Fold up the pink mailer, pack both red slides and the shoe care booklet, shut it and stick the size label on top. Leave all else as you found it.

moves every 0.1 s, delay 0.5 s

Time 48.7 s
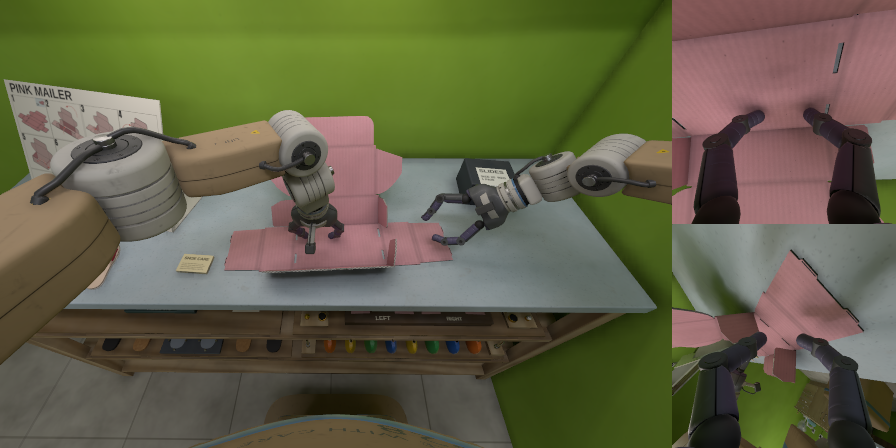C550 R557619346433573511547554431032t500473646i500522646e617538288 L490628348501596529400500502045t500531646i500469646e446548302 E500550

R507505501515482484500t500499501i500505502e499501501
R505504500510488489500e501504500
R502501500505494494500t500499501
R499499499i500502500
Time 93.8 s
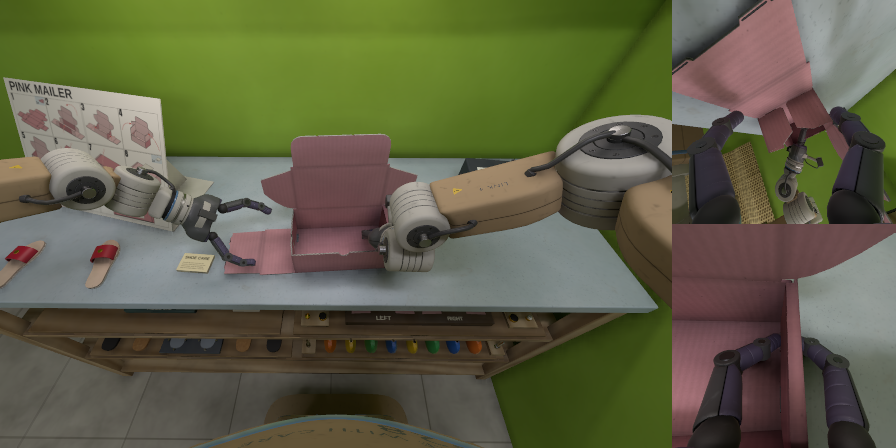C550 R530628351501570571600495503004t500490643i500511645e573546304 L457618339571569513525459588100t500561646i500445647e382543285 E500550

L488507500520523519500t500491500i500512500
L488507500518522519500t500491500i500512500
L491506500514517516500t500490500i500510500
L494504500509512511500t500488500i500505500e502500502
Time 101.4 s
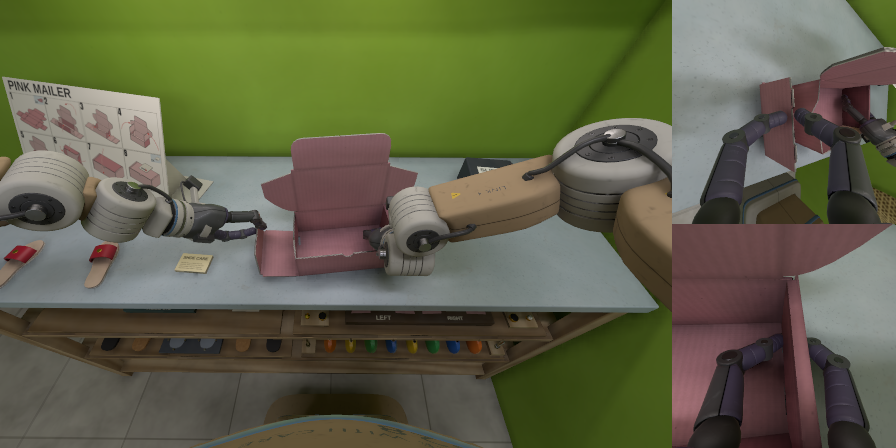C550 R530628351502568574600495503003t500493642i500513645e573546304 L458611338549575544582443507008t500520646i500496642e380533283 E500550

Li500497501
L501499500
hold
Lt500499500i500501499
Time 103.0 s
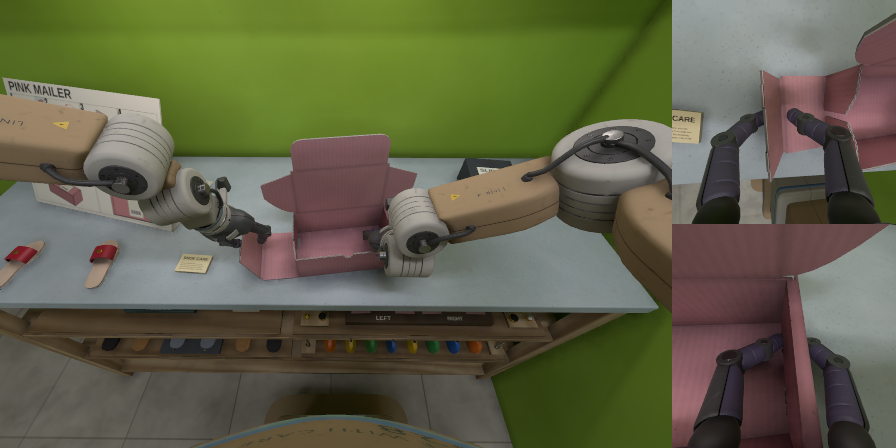C550 R530628351501567574600495503003t500493642i500513645e572547304 L457618336516592537597479511016t500511646i500478647e402524297 E500550

L527476502499500509500t500489494i500521491
L536477503499500510500t500490495i500518493
L540482504499500510500i500516494
L541488504499500509500
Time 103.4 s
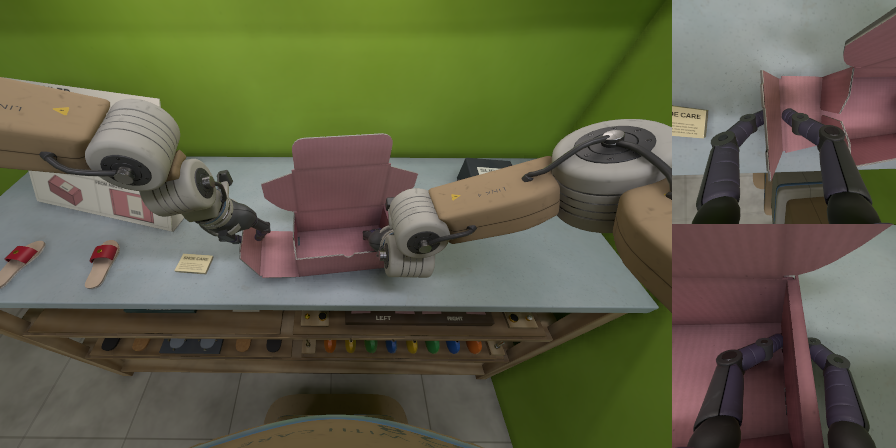C550 R530629351501567574600495503003t500493642i500513645e573547304 L458613336512592536598483511011t500505646i500478647e405520297 E500550

L534494503499500507500
L522498501500500505500
L497500499501500499500
L471501496502500491500e452495503
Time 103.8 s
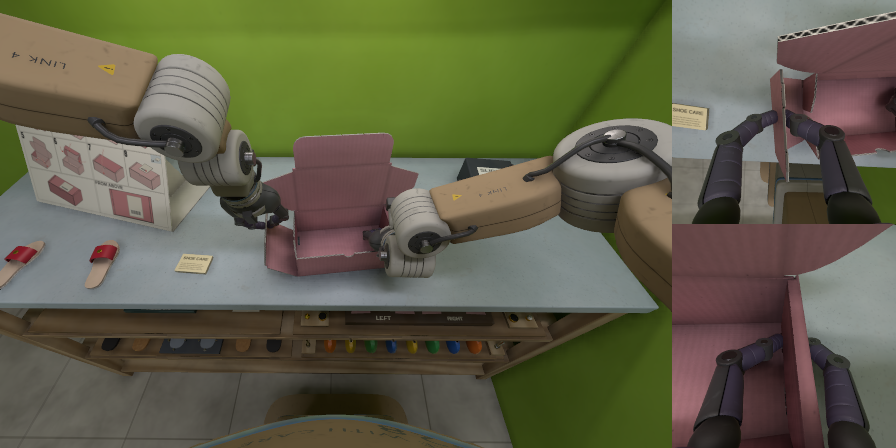C550 R530629351501567574600495503003t500493642i500513645e573546304 L469604337500594534599495511000t500502643i500487644e424513299 E500550

L454506495502500485500
L451513494502500482500t500489494i500516493
L464512495501500486500
L482506497
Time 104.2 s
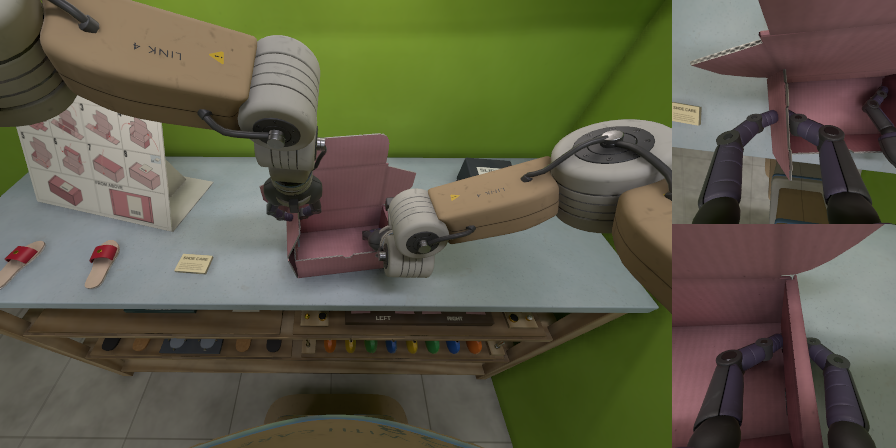C550 R529629351501567574600495503003t500493642i500513645e572547304 L482601339490594533599507512000t500502644i500487644e444512298 E500550

L497500499500500498500
hold
hold
L500499499t500493497i500512496
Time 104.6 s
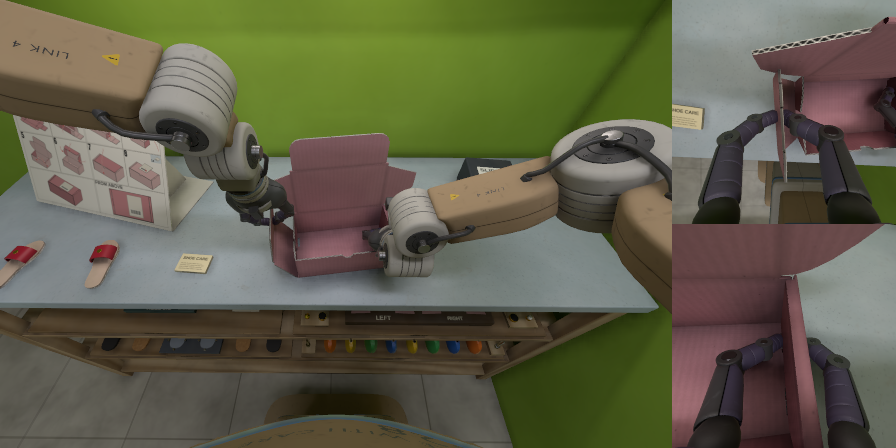C550 R530628351501567574600495503003t500493642i500513645e572547304 L468603337506593536599489511000t500502643i500487645e418513299 E500550

L499499499t500498499i500504499
L498495499t500501500i500499500
L498490499t500503500i500497500
L497481499t500507500i500495500
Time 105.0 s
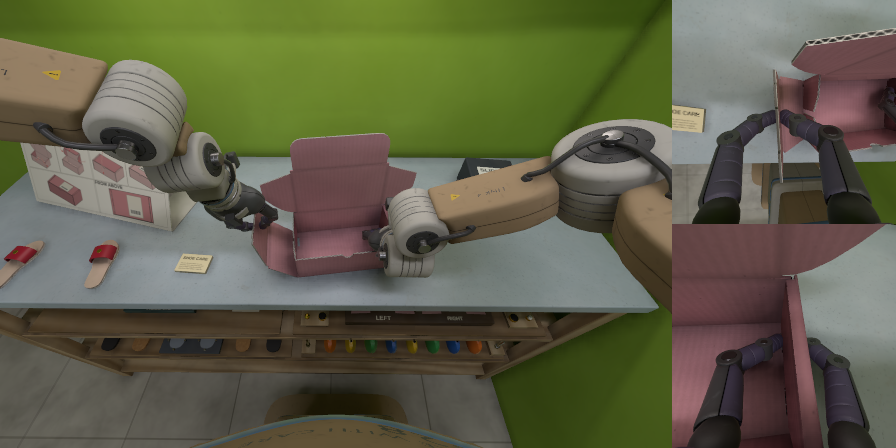C550 R530628351501567574600495503003t500493642i500512645e572547304 L463605336512593536598483511000t500501643i500487645e409515297 E500550

L495474498t500520501i500487500
L495472498t500518502i500489501
L496475499
L498485499i500500501
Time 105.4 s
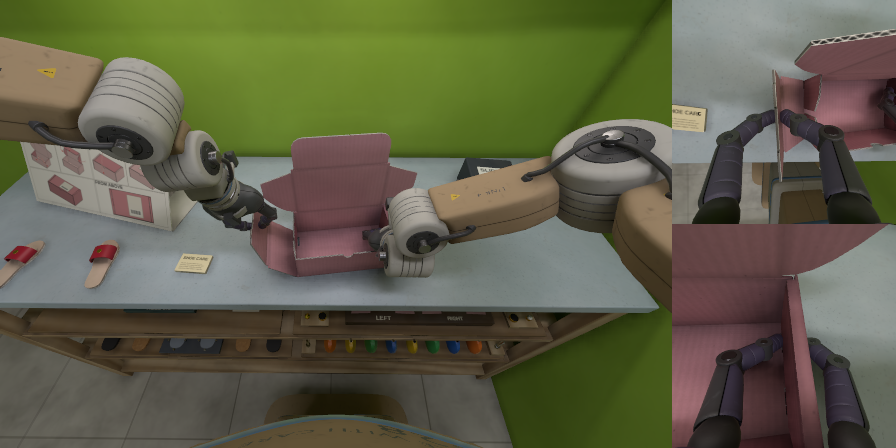C550 R530628351501567574600495503003t500493642i500512645e572547304 L463604336512593536598483511001t500503644i500485645e409515297 E500550

Li500503501
hold
Lt500501500
L499499499501500499500
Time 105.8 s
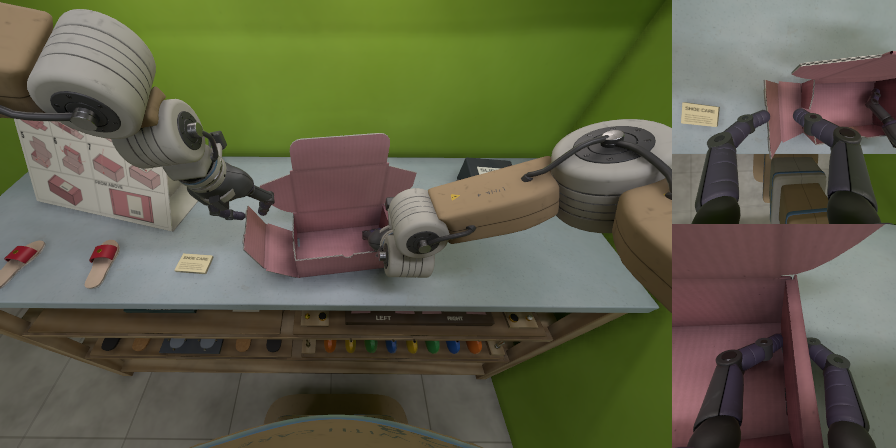C550 R530628351501567574600495503003t500493642i500512645e572547304 L461594336512592536598482511030t500521645i500475646e406509293 E500550

L490503497504498492500
L478508496507497483500
L465514496507497474500
L459520498506498470500
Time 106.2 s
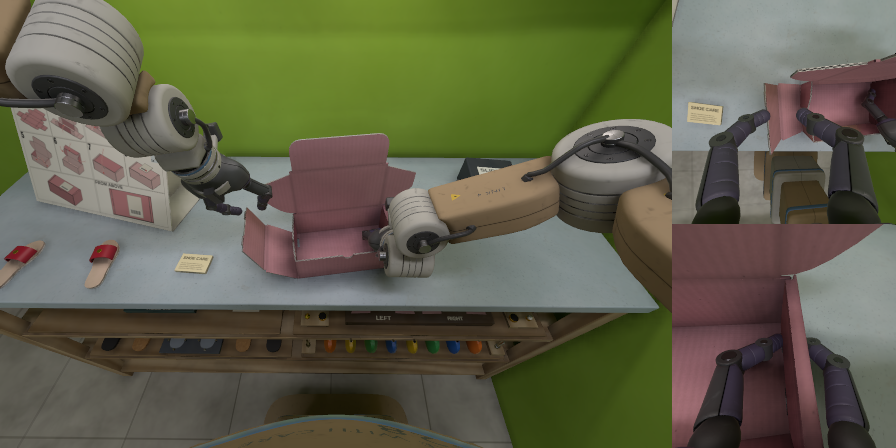C550 R530628351501567574600495503003t500493642i500512645e572547304 L460592336512593536598483511030t500523646i500476647e405507292 E500550

L469532502506498470500
L487543506505499474500e472550467
L504548507504500481500
L517546505504500487500
